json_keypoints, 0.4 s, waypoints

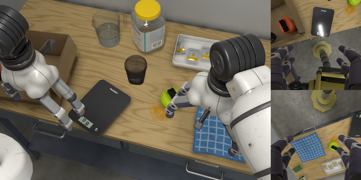R 652 -185 254, -1 3 -100, -6 100 3, 187, tips 30 -106 235, 29 106 235, -29 106 235, -29 -106 235. L 403 244 266, 0 0 -100, 14 -99 0, 188, tips 29 107 235, 29 -106 235, -29 -106 235, -29 107 235. Camera 238 -281 1100, 38 34 -86, 62 -78 -3
{"right": {"points": [652.5, -188.1, 374.3, 657.8, -288.2, 251.6, 645.3, -81.7, 257.1], "thumb": [29.5, -106.5, 235.0], "index": [29.5, 106.1, 235.2], "middle": [-29.5, 106.1, 235.2], "ring": [-29.5, -106.1, 235.2]}, "left": {"points": [403.2, 244.7, 386.3, 417.5, 141.7, 266.5, 389.2, 347.2, 266.0], "thumb": [29.5, 106.7, 234.9], "index": [29.5, -106.4, 235.1], "middle": [-29.5, -106.5, 235.1], "ring": [-29.5, 106.5, 235.0]}}

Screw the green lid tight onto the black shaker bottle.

{"right": {"points": [678.7, -204.7, 361.7, 659.5, -269.3, 226.7, 686.9, -92.1, 261.7], "thumb": [29.5, -96.6, 234.3], "index": [29.5, 88.8, 234.5], "middle": [-29.5, 88.8, 234.5], "ring": [-29.5, -88.7, 234.5]}, "left": {"points": [457.3, 212.2, 379.5, 492.6, 126.4, 260.0, 422.5, 296.6, 259.0], "thumb": [29.5, 96.9, 234.9], "index": [29.5, -90.4, 235.0], "middle": [-29.5, -90.4, 235.0], "ring": [-29.5, 90.5, 234.9]}}
